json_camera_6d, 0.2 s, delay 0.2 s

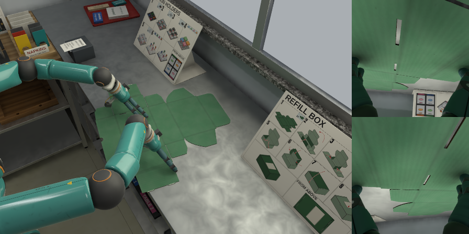R -55 133 1186, 30 46 84, -55 -63 54, 126, tips 0 -101 126, 12 99 131, -12 99 131. L -181 -50 1365, 43 44 79, -53 -58 62, 126, tips 0 101 127, 12 -101 130, -12 -99 131. Base. Camera 948, 0 -70 -72
{"right": {"position": [-0.055, 0.133, 1.186], "rotation": [-0.775, 0.629, -0.061, -0.555, -0.630, 0.544], "gripper": 0.126, "thumb": [0.000, -0.101, 0.126], "index": [0.012, 0.099, 0.131], "middle": [-0.012, 0.099, 0.131]}, "left": {"position": [-0.181, -0.050, 1.365], "rotation": [-0.732, 0.681, 0.018, -0.527, -0.583, 0.619], "gripper": 0.126, "thumb": [0.000, 0.101, 0.127], "index": [0.012, -0.101, 0.130], "middle": [-0.012, -0.099, 0.131]}, "base": [0.000, 0.000, 0.000]}

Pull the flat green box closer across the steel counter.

{"right": {"position": [-0.052, 0.155, 1.171], "rotation": [-0.790, 0.609, -0.073, -0.548, -0.648, 0.528], "gripper": 0.126, "thumb": [0.000, -0.098, 0.129], "index": [0.012, 0.100, 0.130], "middle": [-0.012, 0.100, 0.130]}, "left": {"position": [-0.213, -0.011, 1.337], "rotation": [-0.758, 0.651, -0.045, -0.529, -0.572, 0.627], "gripper": 0.126, "thumb": [0.000, 0.095, 0.131], "index": [0.012, -0.101, 0.130], "middle": [-0.012, -0.100, 0.130]}, "base": [0.000, 0.000, 0.000]}
